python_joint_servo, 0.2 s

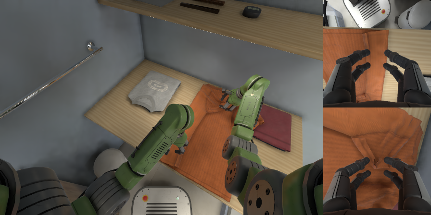R joints 26 28 8 75 153 121 134, 613 -390 77, 31 13 -94, 91 -32 25, 32, tips 18 -24 146, 18 23 146, -18 24 147, -18 -24 147. L joints -46 -34 87 62 115 154 40, 330 -57 131, 0 0 -100, 51 86 0, 32, tips 18 24 147, 18 -24 146, -18 -24 146, -18 24 146. Torso joints 691. Base. Head 0 54. Camera 106 -2 748, 58 0 -81, 0 -100 0
right.servo_j([0.459, 0.494, 0.147, 1.308, 2.670, 2.120, 2.333])
right.gripper.move(0.032)
right.move_thumb(0.018, -0.024, 0.146)
right.move_index(0.018, 0.023, 0.146)
right.move_middle(-0.018, 0.024, 0.147)
right.move_ring(-0.018, -0.024, 0.147)
left.servo_j([-0.794, -0.588, 1.512, 1.089, 2.003, 2.691, 0.694])
left.gripper.move(0.032)
left.move_thumb(0.018, 0.024, 0.147)
left.move_index(0.018, -0.024, 0.146)
left.move_middle(-0.018, -0.024, 0.146)
left.move_ring(-0.018, 0.024, 0.146)
torso.move(0.691)
base.move(0.000, 0.000, 0.000)
head.move(-0.001, 0.950)

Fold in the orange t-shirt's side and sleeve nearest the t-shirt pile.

right.servo_j([0.443, 0.495, 0.182, 1.309, 2.598, 2.198, 2.184])
right.move_index(0.018, 0.024, 0.146)
right.move_ring(-0.018, -0.025, 0.147)
